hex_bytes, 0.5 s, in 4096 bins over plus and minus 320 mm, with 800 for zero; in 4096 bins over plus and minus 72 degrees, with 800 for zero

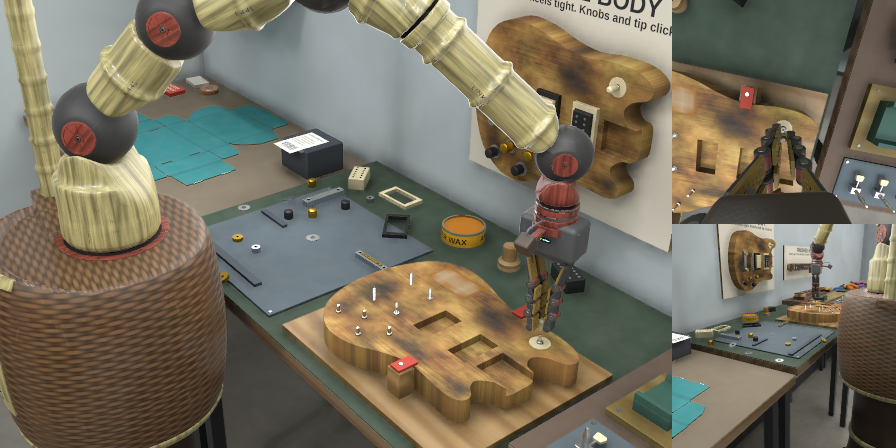R 307 765 1099, -1 100 0, 76 1 -65, 8. Base. Camera 1695, -1 47 88, 100 2 0

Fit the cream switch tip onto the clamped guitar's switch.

8057F6801800800800FF2800800800
